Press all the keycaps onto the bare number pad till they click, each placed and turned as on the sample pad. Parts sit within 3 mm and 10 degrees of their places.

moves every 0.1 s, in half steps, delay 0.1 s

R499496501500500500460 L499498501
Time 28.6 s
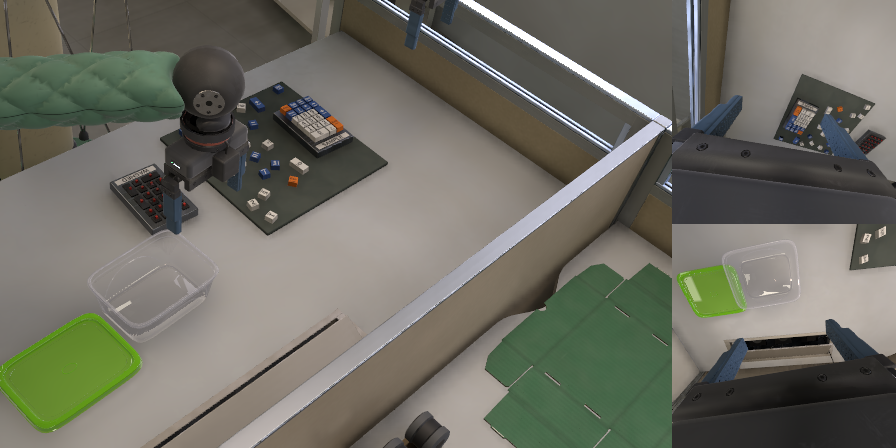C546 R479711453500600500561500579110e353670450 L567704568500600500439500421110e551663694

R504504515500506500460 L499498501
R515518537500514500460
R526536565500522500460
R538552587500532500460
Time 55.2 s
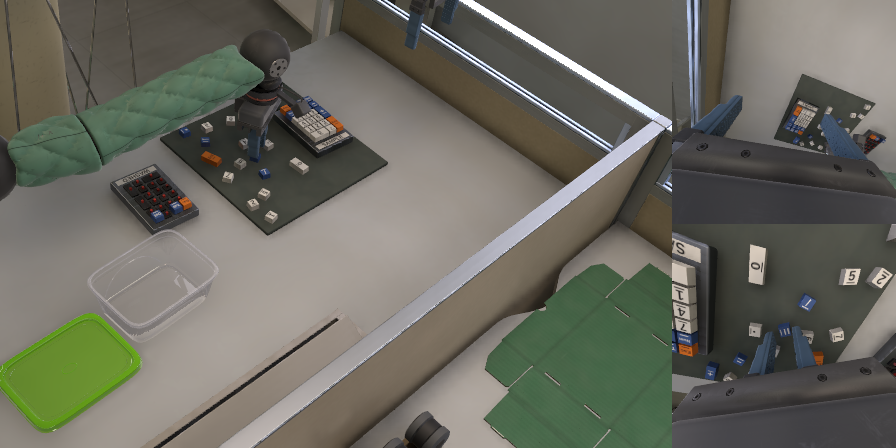C546 R494765547500600500471500404025e390724477 L567704569500600500439500421110e551663694

hold
R496498499
hold
hold
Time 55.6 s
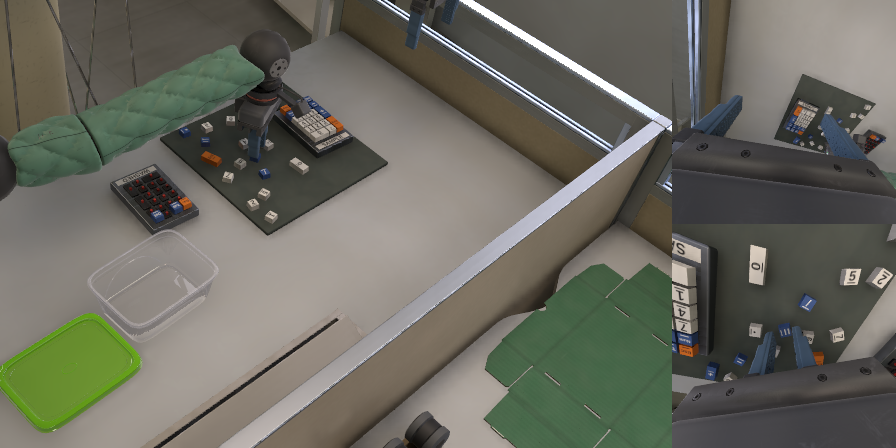C546 R494765547500600500471500404025e390724477 L567704569500600500439500421110e551663694

hold
hold
R499512499
R499524499499500499495
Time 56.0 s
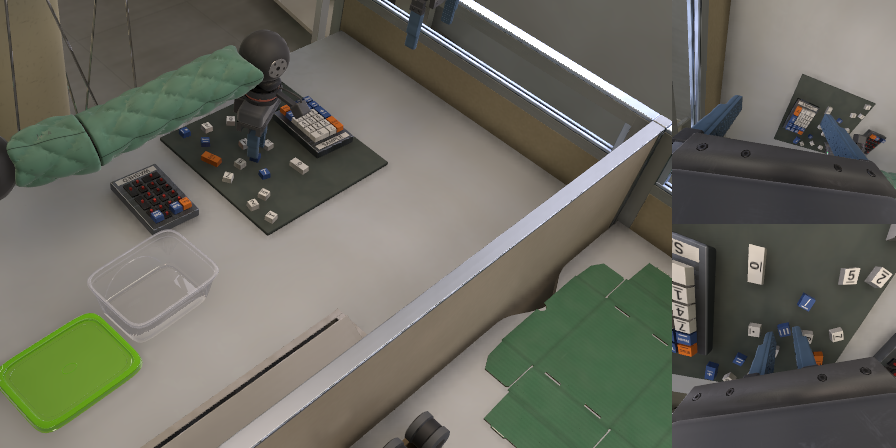C546 R494766546500600500471500404025e389724477 L567704569500600500439500421110e551663693

R497518500
R497502500500498500500
R497496500500498500495
hold
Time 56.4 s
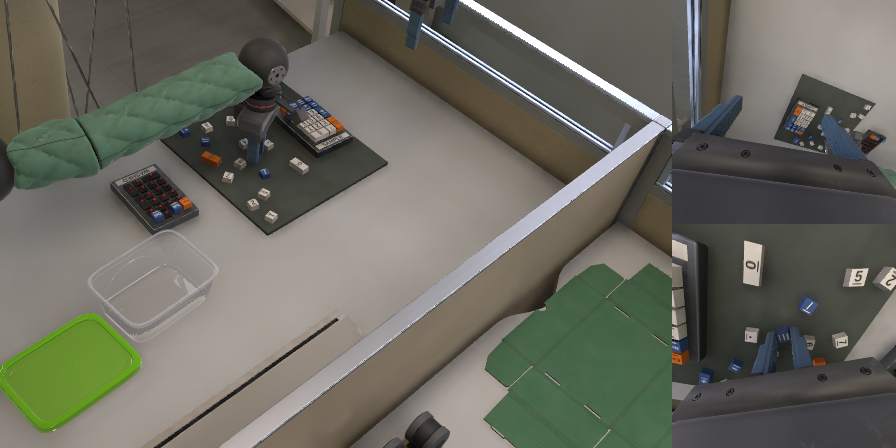C546 R494768546500600500472500404016e389725477 L567704569500600500439500421110e551663693

R497498500500500500495
hold
R497498500500500500495
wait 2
R497484500
R493468493500496500500
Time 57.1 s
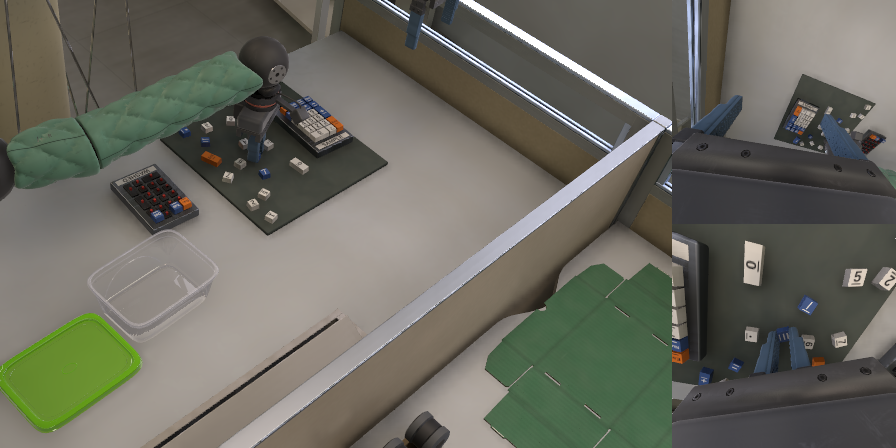C546 R494768546500600500472500404015e389724477 L567704569500600500439500421110e551663693

R470456462500478500500
R444456432500458500500
R428468411501444499500
R422486402501440501500
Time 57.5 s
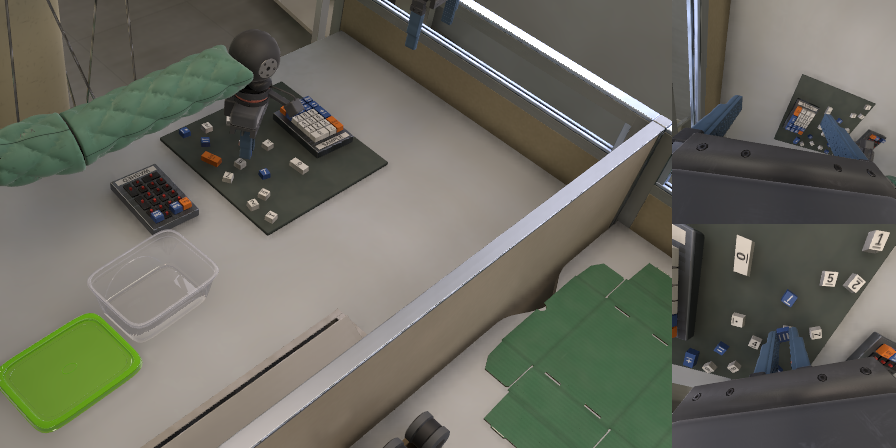C546 R486760536500600499493500400015e377715468 L567704569500600500439500421110e551663693

R421498401501440501500
R425498405500440500500
R425498405500440500500
R427498409500442500500
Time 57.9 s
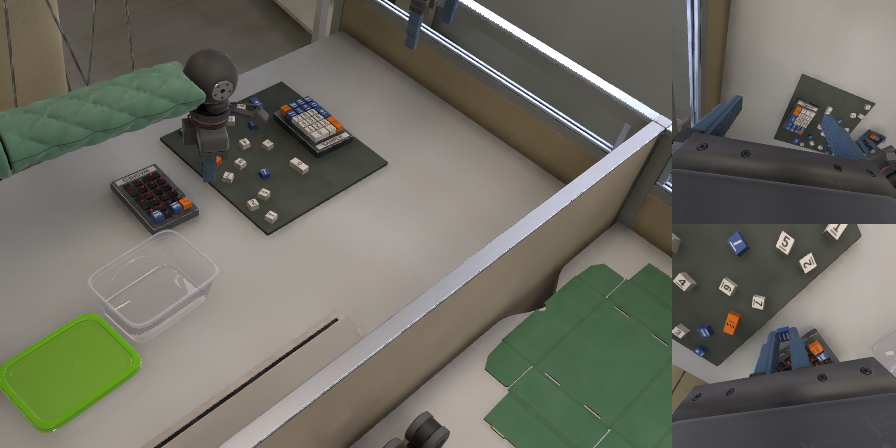C546 R472760518500600500533500405015e360707460 L567704569500600500439500421110e551663694

R437502422500452500500
R455504445500466500500
R477504472499482501500
hold
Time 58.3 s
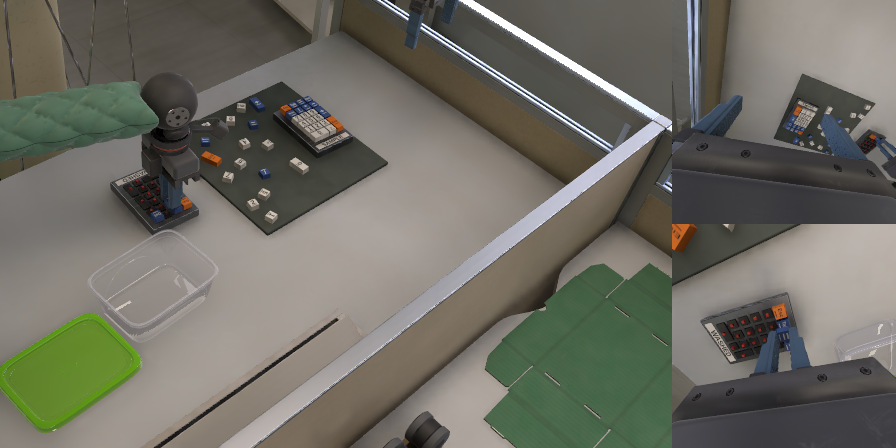C546 R459760501500600500563500423015e341699456 L567704569500600500439500421110e551663694

hold
R499496501500500500500
hold
R499498501
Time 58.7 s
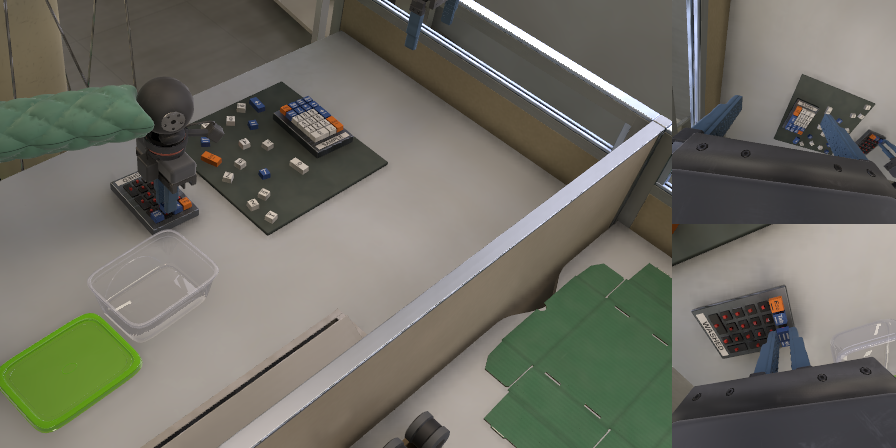C546 R458761500500600500565500424015e340699456 L567704568500600500439500421110e551663693

R500506503
R500514503500498500500
R499518501
R499518501
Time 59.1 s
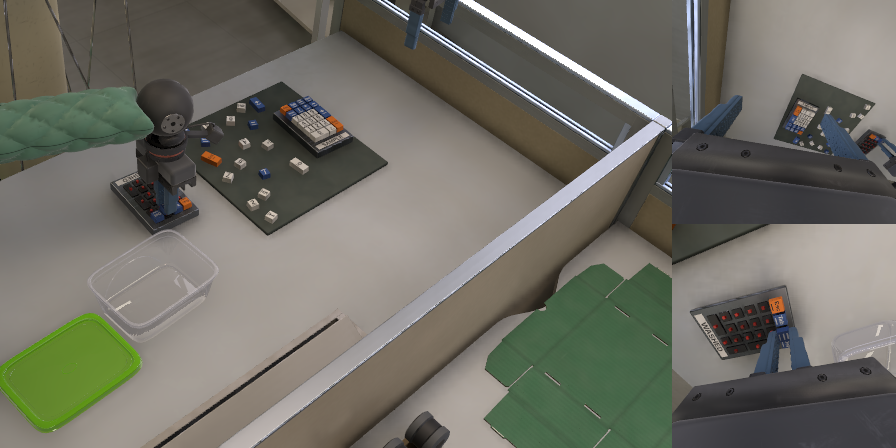C546 R458763500500600500566500425015e340700456 L567704568500600500439500421110e551663693

R499516501
R499518501
R499508501
R497498500
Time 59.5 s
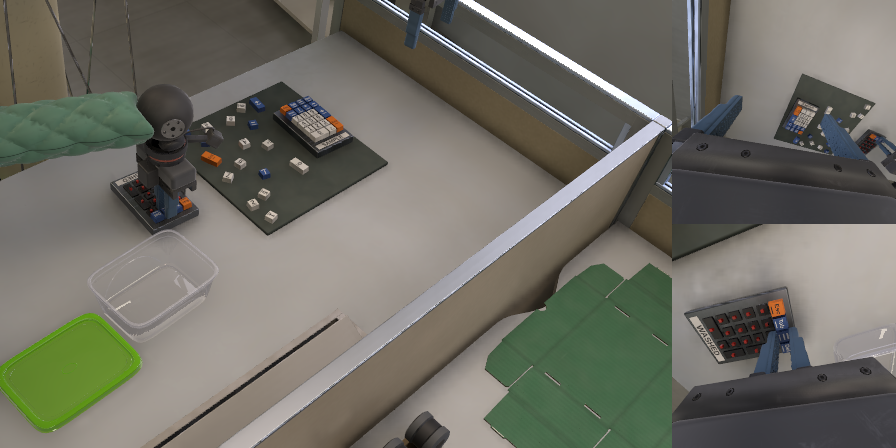C546 R458764500500600500566500425016e340701456 L566703569500600500439500421110e551663693

R499494501
hold
hold
hold
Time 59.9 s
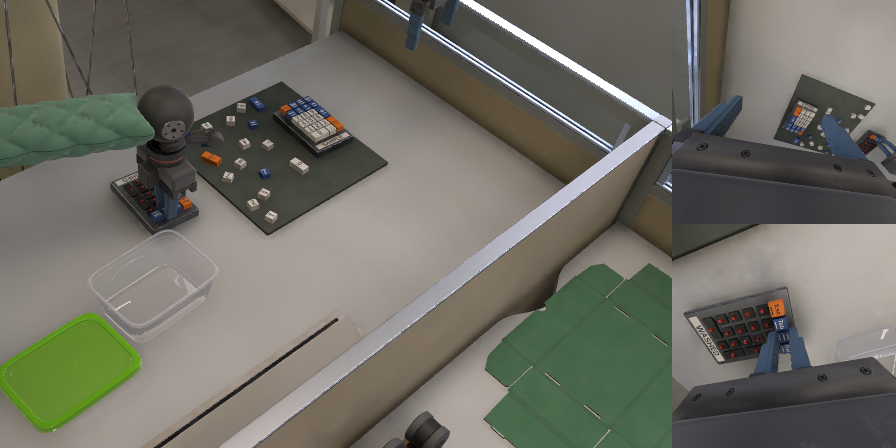C546 R458765500500600500566500425016e340701456 L567704568500600500439500421110e551663694

R499494501500500500510
R499494501500500500506
hold
hold
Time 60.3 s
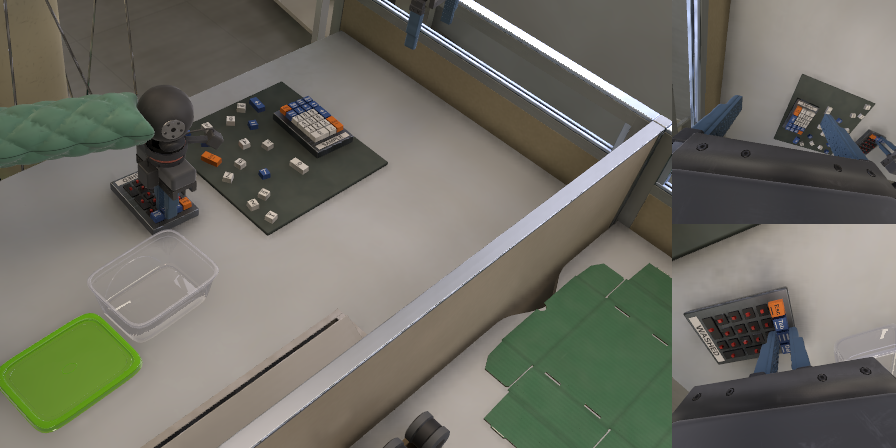C546 R458764500500600500566500425022e340701456 L567704568500600500439500421110e551663694

R499494501
R499486501
R504476507500506500503
R523480531500528500500
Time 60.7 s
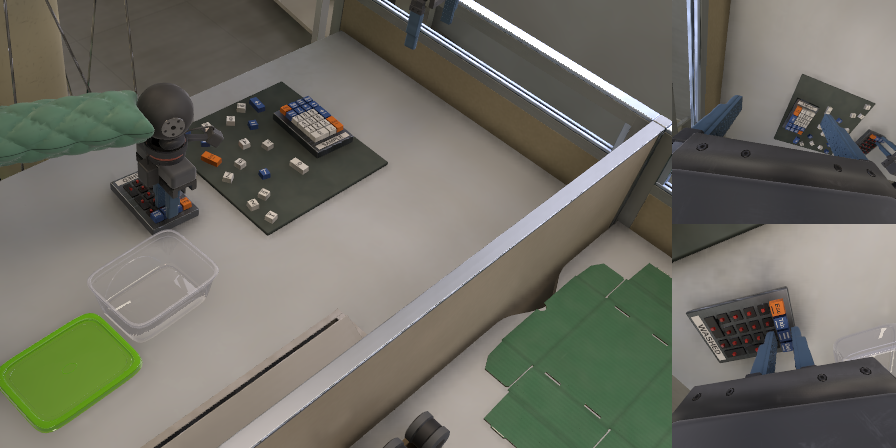C546 R458763500500600500566500425022e341700456 L567704569500600500439500421110e551663694

R545492560500552500500
R559498577500564500500e592542520
R565498583500572500500
R563504581500572500500
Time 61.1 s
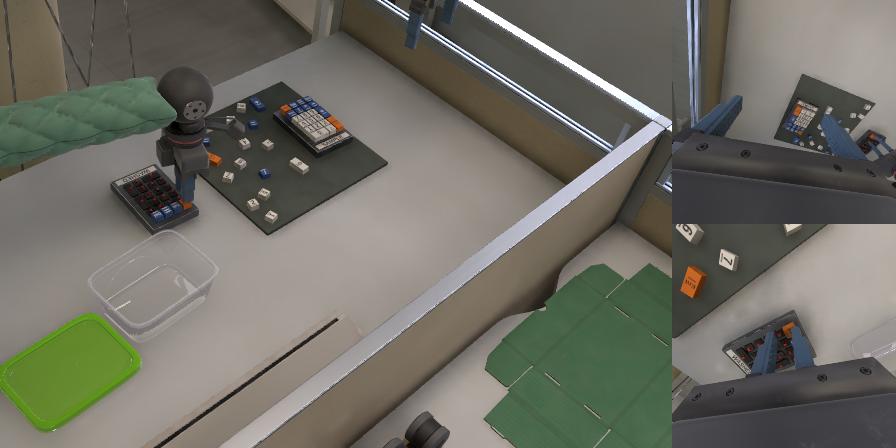C546 R468761513500600500533500405024e357708460 L567704569500600500439500421110e551663693

R562512583499570499500
R552516567499558499500
R535514548500542500500
R516506524500522500500
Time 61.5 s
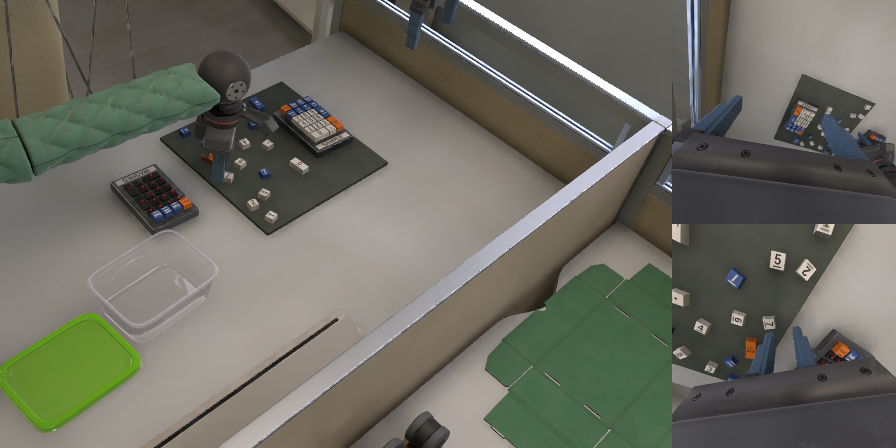C546 R481764528500600500486500401025e372718467 L567704569500600500439500421110e551663693

R504500507
hold
R497498500501500499500
hold
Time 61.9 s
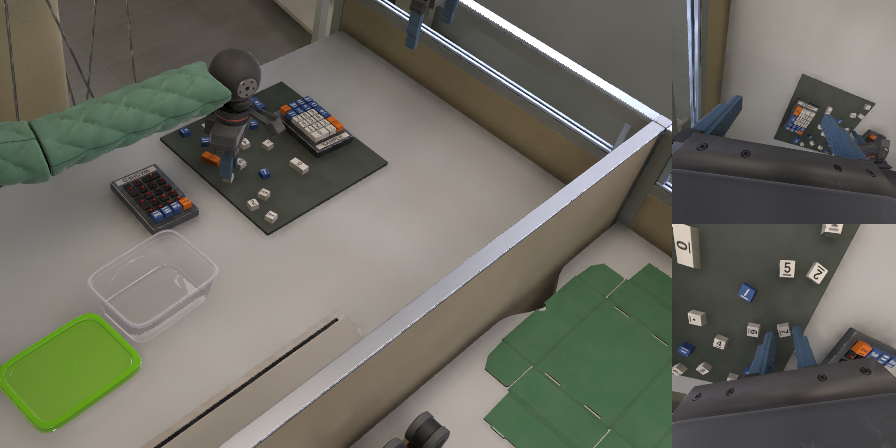C546 R482765530500600500480500402025e373718468 L567704569500600500439500421110e551663694

R497500500
R497512500
R497524500500500500495
R497518500
